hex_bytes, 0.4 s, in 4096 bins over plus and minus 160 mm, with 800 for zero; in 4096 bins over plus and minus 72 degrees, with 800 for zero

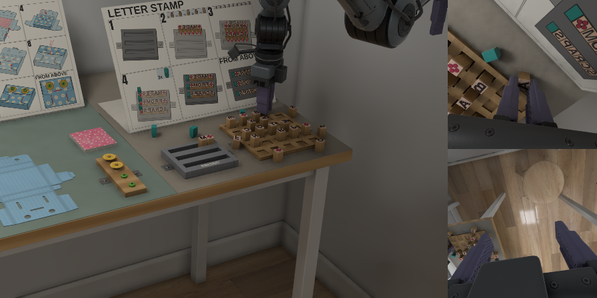R 494 477 1453, 0 100 0, 51 0 -86, 94. L 138 766 1704, 0 100 0, 44 0 90, 16. Base. Camera 794, 2 46 89, 100 -5 0

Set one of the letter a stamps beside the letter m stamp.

8008008008008008000007FF7FF7A8800800800EAA800800800
